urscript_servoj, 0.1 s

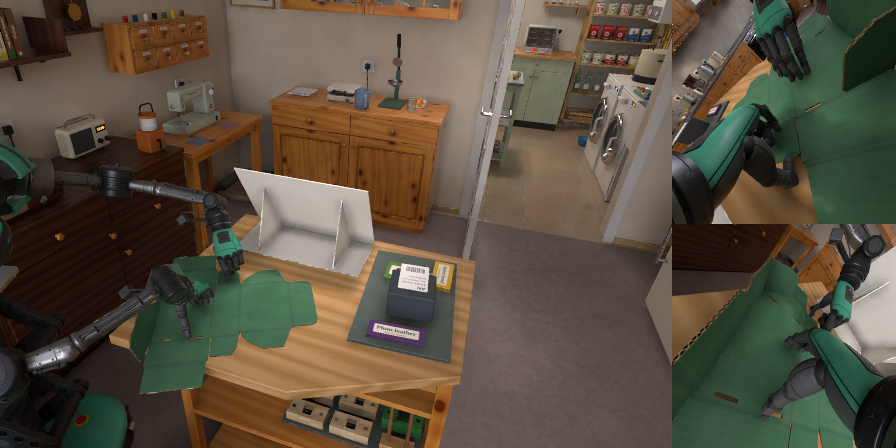R joints 57 23 -40 79 75 -80 -57, 559 -54 14, 10 4 -99, 2 100 4, 96, tips 15 -12 123, 21 106 124, 4 106 125, -13 107 122, -28 104 102. L joints 75 36 -69 63 107 -60 -62, 624 136 0, 9 -10 -99, -26 96 -12, 28, tips 16 -17 107, 16 -76 107, 6 -43 75, -10 -40 66, -21 -39 59. Torso joints 230. Base. Camera 801 -950 791, 11 86 -49, 99 -11 3
servoj([0.9939, 0.4008, -0.6964, 1.3808, 1.3053, -1.4007, -0.9880]) # right
rq_move(0) # right
set_thumb([0.015, -0.012, 0.123]) # right
set_index([0.021, 0.106, 0.124]) # right
set_middle([0.004, 0.106, 0.125]) # right
set_ring([-0.013, 0.107, 0.122]) # right
set_little([-0.028, 0.104, 0.102]) # right
servoj([1.3138, 0.6218, -1.2125, 1.0961, 1.8608, -1.0399, -1.0850]) # left
rq_move(180) # left
set_thumb([0.016, -0.017, 0.107]) # left
set_index([0.016, -0.076, 0.107]) # left
set_middle([0.006, -0.043, 0.075]) # left
set_ring([-0.010, -0.040, 0.066]) # left
set_little([-0.021, -0.039, 0.059]) # left
set_torso([0.230])
set_base([0.000, 0.000, 0.0000])

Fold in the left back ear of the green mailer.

servoj([0.9809, 0.3854, -0.7170, 1.3337, 1.2846, -1.3818, -0.9935]) # right
rq_move(19) # right
set_thumb([0.026, 0.007, 0.128]) # right
set_middle([0.002, 0.102, 0.127]) # right
servoj([1.3163, 0.6076, -1.2059, 1.0667, 1.8698, -1.0498, -1.1015]) # left
rq_move(186) # left
set_thumb([0.017, -0.019, 0.106]) # left
set_index([0.016, -0.077, 0.107]) # left
set_middle([0.006, -0.043, 0.074]) # left
set_torso([0.229])
set_base([0.000, 0.000, 0.0003])
